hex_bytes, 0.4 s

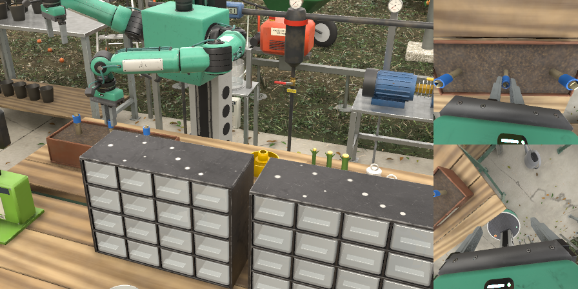R -625 551 1927, 0 100 1, -66 0 75, 110. L -379 749 1576, 0 100 0, -85 1 53, 18. Base. Camera 909, -1 47 88, 100 2 0

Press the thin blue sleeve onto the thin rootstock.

7FB8017FE8008008000007FF7FC877800800800FFB800800800
